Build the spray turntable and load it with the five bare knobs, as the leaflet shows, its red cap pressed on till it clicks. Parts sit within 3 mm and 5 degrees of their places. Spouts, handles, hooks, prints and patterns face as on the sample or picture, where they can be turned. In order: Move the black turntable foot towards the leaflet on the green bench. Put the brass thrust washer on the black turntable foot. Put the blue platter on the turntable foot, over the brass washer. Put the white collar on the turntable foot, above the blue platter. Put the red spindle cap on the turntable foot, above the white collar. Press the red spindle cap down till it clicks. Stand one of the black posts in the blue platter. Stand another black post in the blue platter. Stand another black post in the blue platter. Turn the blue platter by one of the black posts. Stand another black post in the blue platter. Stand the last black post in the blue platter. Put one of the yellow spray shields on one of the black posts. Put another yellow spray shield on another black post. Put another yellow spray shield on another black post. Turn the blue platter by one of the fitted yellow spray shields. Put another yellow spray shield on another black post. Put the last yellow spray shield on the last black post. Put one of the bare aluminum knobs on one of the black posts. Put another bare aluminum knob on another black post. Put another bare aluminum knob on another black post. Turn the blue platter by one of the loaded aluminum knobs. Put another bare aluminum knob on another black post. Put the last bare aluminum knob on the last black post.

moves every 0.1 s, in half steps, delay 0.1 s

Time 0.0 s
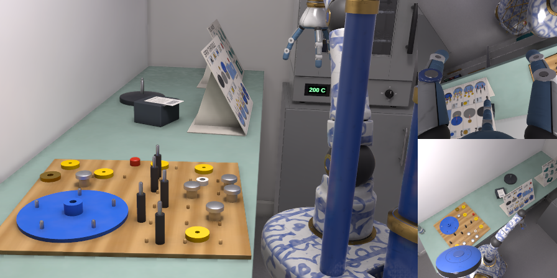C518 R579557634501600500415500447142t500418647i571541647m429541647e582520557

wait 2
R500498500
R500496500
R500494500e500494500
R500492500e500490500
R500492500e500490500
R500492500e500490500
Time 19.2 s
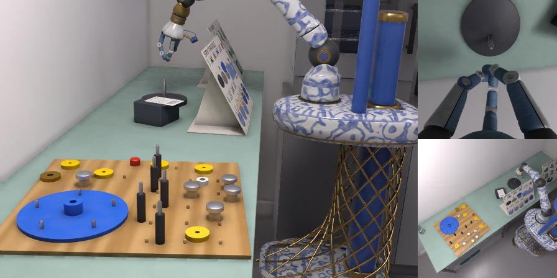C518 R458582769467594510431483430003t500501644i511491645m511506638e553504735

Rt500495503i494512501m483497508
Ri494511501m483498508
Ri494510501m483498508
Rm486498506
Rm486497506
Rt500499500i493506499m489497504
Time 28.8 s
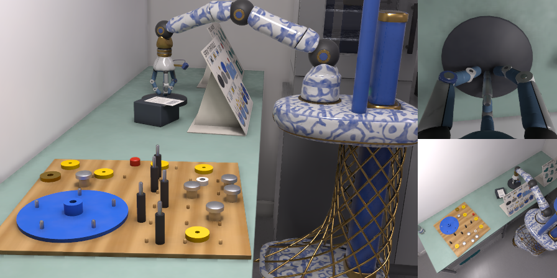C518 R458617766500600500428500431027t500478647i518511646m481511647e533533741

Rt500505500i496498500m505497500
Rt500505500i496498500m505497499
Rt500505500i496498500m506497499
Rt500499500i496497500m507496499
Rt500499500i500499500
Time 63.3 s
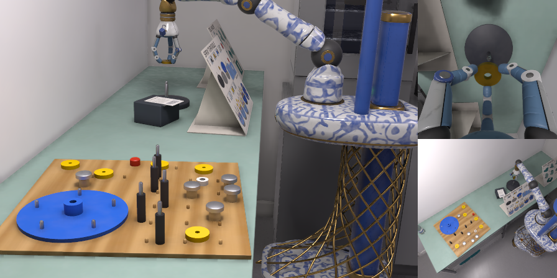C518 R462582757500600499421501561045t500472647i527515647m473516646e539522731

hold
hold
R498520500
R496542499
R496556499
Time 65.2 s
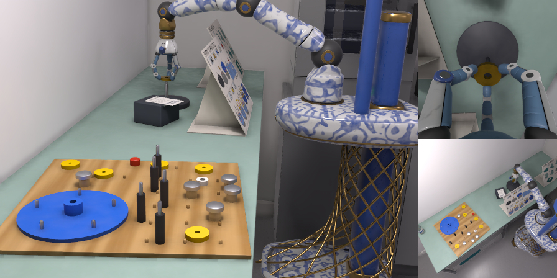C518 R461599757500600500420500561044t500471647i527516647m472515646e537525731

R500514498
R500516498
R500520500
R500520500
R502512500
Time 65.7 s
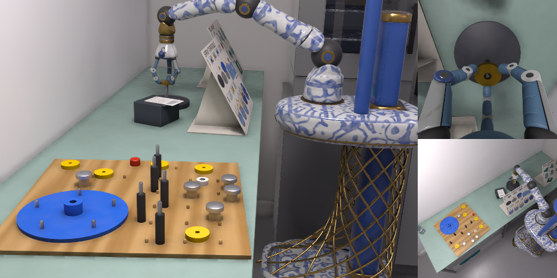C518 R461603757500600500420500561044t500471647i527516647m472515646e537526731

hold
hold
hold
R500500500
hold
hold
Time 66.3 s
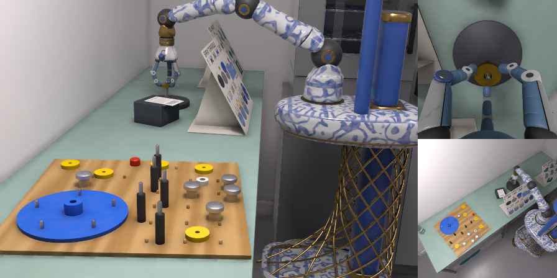C518 R461605757500600500420500561044t500471647i527516647m472515646e537526731

hold
R500516500
R500532500
R500540502m509494497
R500538502
R500534500
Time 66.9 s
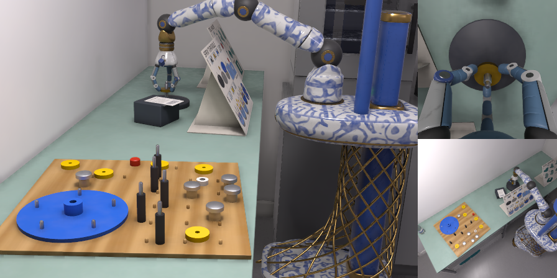C518 R461611757500600500420500561045t500471647i527515647m473515646e535528731

R500526500
R500514500
hold
hold
hold
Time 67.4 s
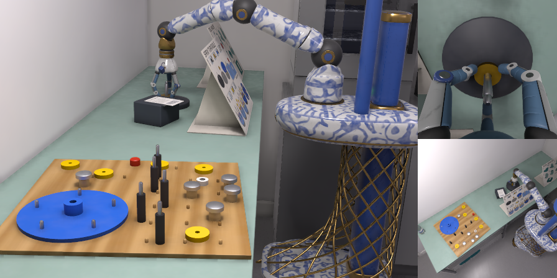C518 R461617757500600500420500561045t500471647i527515647m472516646e534531731

hold
Rt500505499i496497499m504497499
Rt500499500i499500500m501500500
Ri501500500m499500500
Rt500498500i501501500m498501500
Rt500498500i502501500m498501500
Rt500497500i503502500m497502500
Rt500492500i505503500m494503500
Rt500492499m494504500
Rt500493499i505503499m494504500
Rt500498500
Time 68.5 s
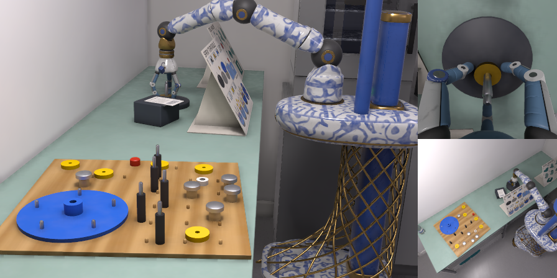C518 R461617757500600500420500561059t500462647i532518647m467519646e534531731

R500494500t500501501i501501500m496503501
R502482502t500502500i498499500
R502462500t500502500m501499500
R500444500m504497500
R499428494m505497500
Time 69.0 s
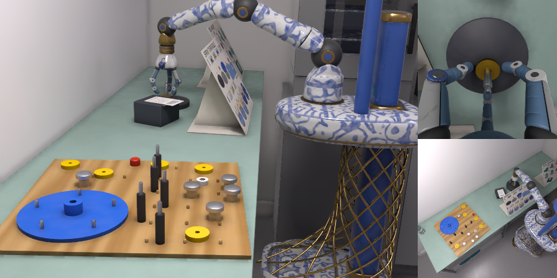C518 R461609757500600500420500561061t500463647i533519646m464520647e536528731

R499414485
R496424462
R493458429
R490486404
R487498395
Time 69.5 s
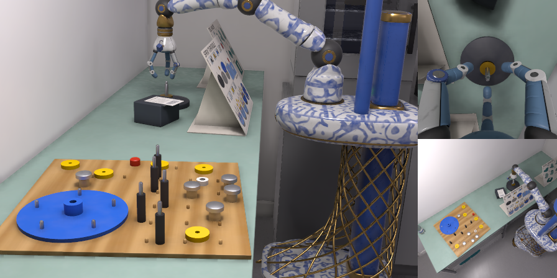C518 R460595742500600500420500561058t500463647i532519646m468519647e538522724

R487504397
R487506397
R487506397
R487506397
R487506399
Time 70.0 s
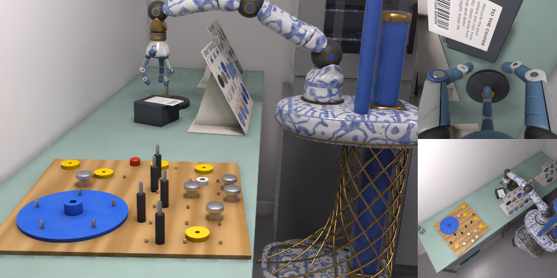C518 R457596716500600500421500561058t500463647i532519646m468518647e538524713

R488506401
R490506412
R492504433
R496502460
R497500485
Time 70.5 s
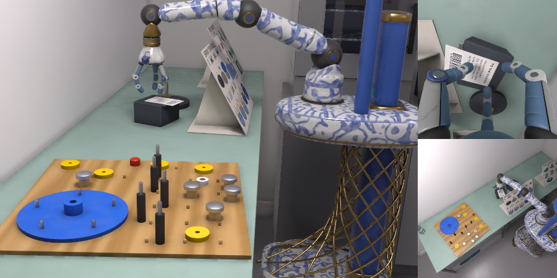C518 R454597693500600500421500561058t500463647i532519646m468518647e535532703

hold
hold
R502500500
hold
hold
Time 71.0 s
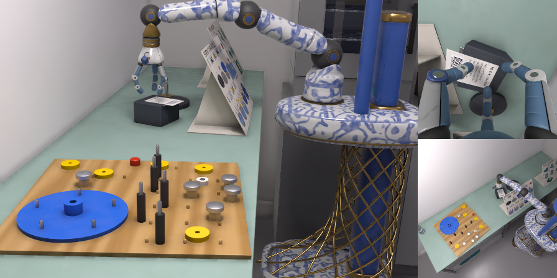C518 R454597693500600500421500561058t500463647i532519646m468518647e535532703

hold
B500503500
B500507500
B500511500
B500514500
B500517500
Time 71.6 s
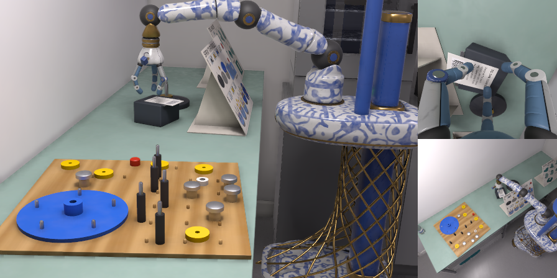C518 R454597690500600500420500561058t500463647i532519646m468518647e535532700

B500520500
B500523500
B499527500
B499530501
B500533501
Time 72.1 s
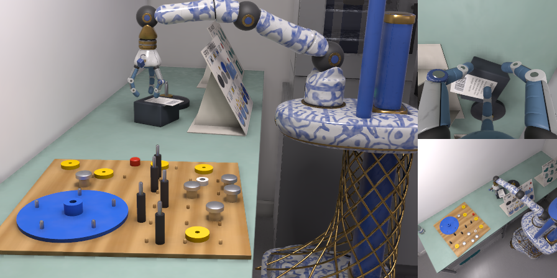C518 R452597677500600500420500561058t500463647i532519646m468518647e533532685

B500535500
B500538500
B500541500
B500543500
B499545500
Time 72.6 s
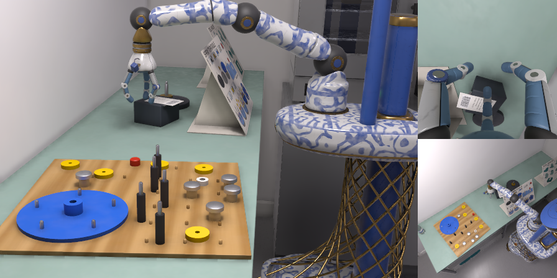C518 R450597658500600500420500561058t500463647i532519646m468518647e531532668

B499547501
B500548501
B500550500
B499551500
B499553501
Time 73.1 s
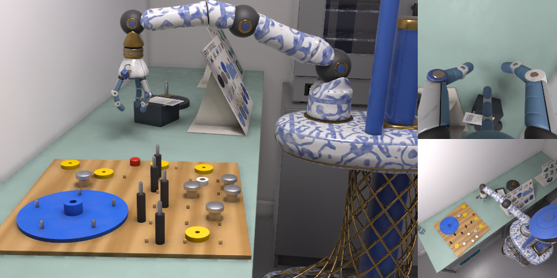C518 R447597632500600500420500560058t500463647i532519646m468518647e528532642

B500554501
B500554500
B499554500
B499554500
B500554501
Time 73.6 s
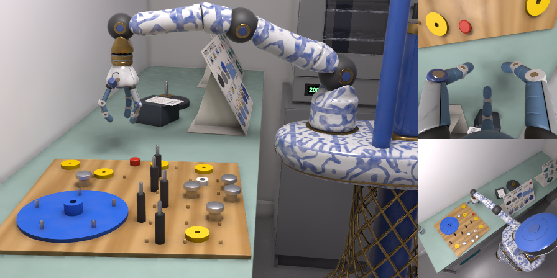C518 R443597602500600500420500560058t500463647i532519646m468518647e524532612

B500555501
B500554500
B499553500
B499552500
B500551500
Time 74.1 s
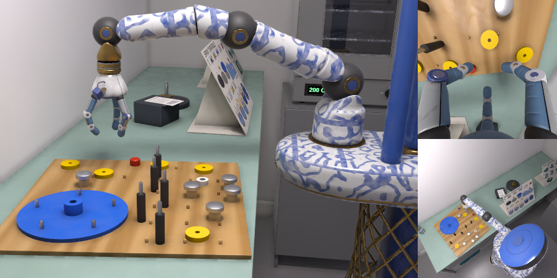C518 R440597571500600500420500560058t500463647i532519646m468518647e521532582

B500550501
B499549501
B499547500
B500544500
B500542500
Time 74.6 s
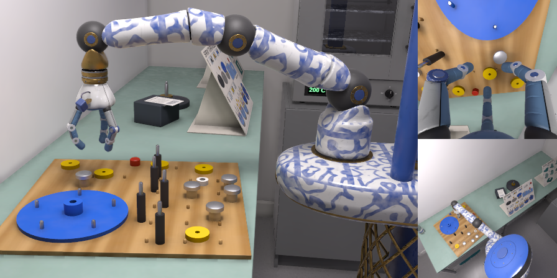C518 R437597544500600500420500560058t500463647i532519646m468518647e518532554

B500540501
B500537501
B500535500
B499532500
B499529500
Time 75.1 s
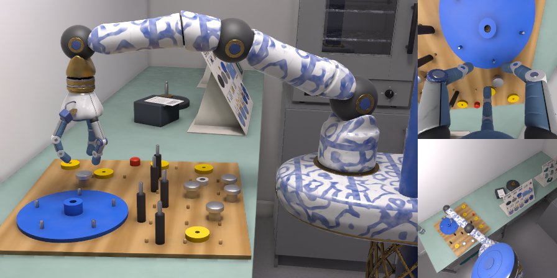C518 R434597521500600500420500560058t500463647i532519646m468518647e515532529

B500526500
B500523500
B500520500
B500516500
B500513500
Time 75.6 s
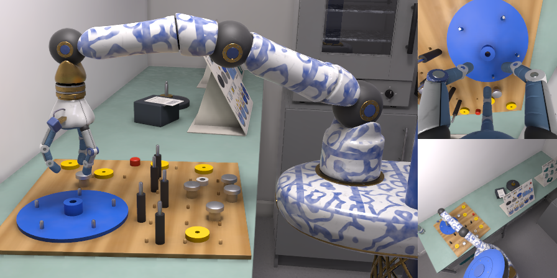C518 R433597508500600500420500560058t500463647i532519646m468518647e514532519

B500509500
B500506500
hold
hold
hold
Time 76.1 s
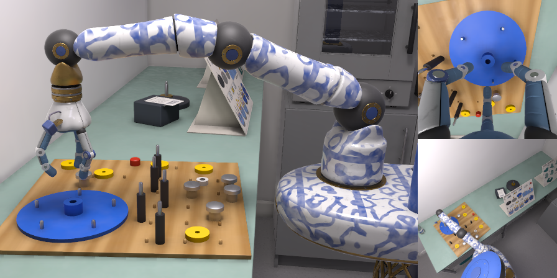C518 R432597504500600500420500560058t500463647i532519646m468518647e513532515

R500510502500486500500t500505500i496498500m505497500
R498522502500472500500
R498526502500466500500t500505500
R500526502500466500500t500503499i497498499m504498498
R500526502500466500500t500510497i488493496m512493495
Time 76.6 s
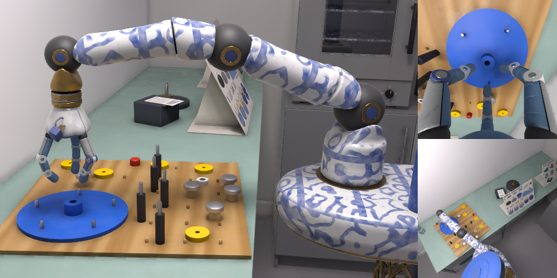C518 R432601504500600500411500545049t500468647i529517646m472516647e512533515

R500526502500466500500t500502500i499499500m502499500
R500526500500466500500t500498501m497502501
R500522500500470500500
R500514500500482500500m496502501
hold
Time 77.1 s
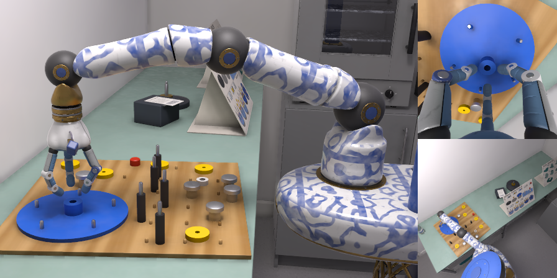C518 R432609505500600500401500513045t500469647i527515646m474515646e511535516

hold
hold
hold
R498518500
R498536500500498502500
R498538500
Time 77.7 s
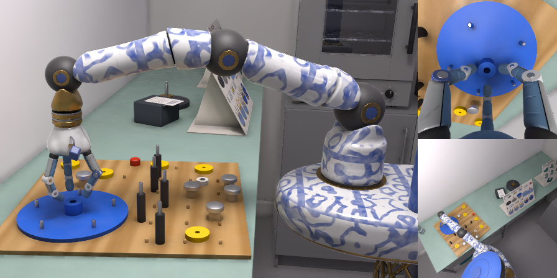C518 R432612504500600500401500512046t500469647i527516646m473516646e511536516

R500530500
R500524500
R500518500
R502510500
hold
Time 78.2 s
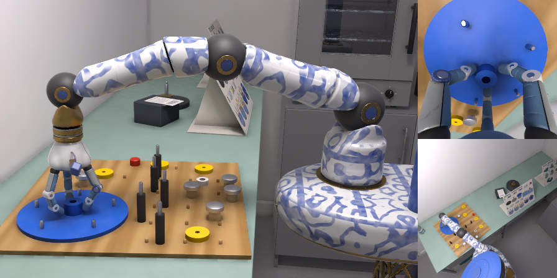C518 R431619504500600500401500512046t500469647i527516646m473516646e510538515

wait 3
Rt500505500i497498500m504498500
hold
Rt500505500m504498500
Rt500505500i497498500m504498500
Rt500501500i497498501m504498500
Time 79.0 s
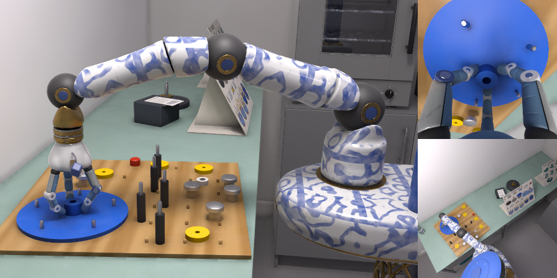C518 R432619504500600500401500512039t500473647i525514646m476514646e510538515

Ri497498501m504498500
Rt500499500i496498501m499500500
Rt500502499i499500499m501499499
Rt500511496i488494495m512493495
Rt500518492i480489489m522488489
Rt500518493i480488489m522487489
hold
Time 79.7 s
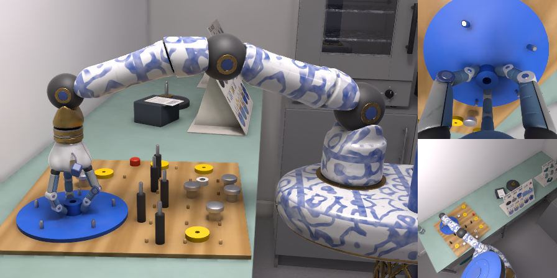C518 R432619504500600500401500512032t500476646i520512646m480513646e510538515

hold
R500484500
R500468502m520487489
R500444508500506500500t500518492i479488489m521486488
R503424521500512500500t500520490i477486486m524485485
R507426551500518500500t500522489i474485484m526483483
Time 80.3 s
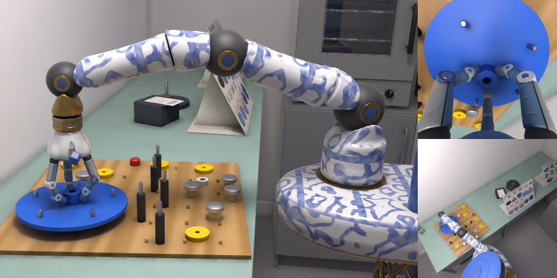C518 R431611506500600500401500515031t500476646i520512646m480513646e511536516

R510440582500522500500t500523488i473484483m528482482
R513454599500522498500m527482482
R514460605500522498500
R516462606502522500500
R516464606502524500500
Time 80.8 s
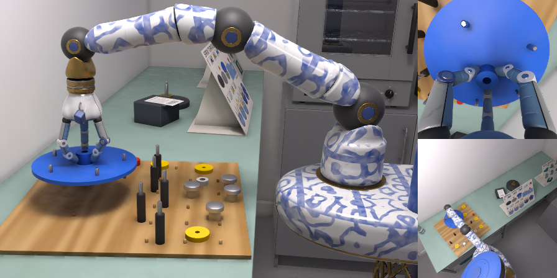C518 R434597533500600500407500536031t500476646i520512646m480513646e515524528

R514464605500524500500
R514466605500522500500
R514470605500522500500
R514476602500522498500
R510484584502518498500
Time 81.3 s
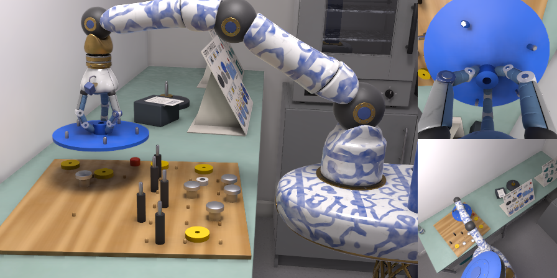C518 R438589562500600500417500556031t500476646i520512646m480513646e516523541

R507490559502512500500
R506494528
hold
R502496500
hold
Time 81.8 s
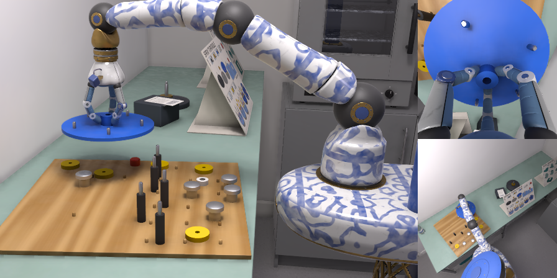C518 R439589570500600500420500560031t500476646i520512646m480513646e517524545

hold
B500498500
B500494500
B500489500
Rt500523489i474483483m527481482 B500484500
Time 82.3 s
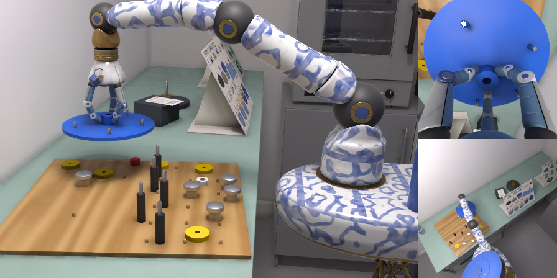C518 R439589571500600501420500560031t500476646i520512646m480513646e517524546

B500480500
B500475500
B500471500
B500467500
B500464500
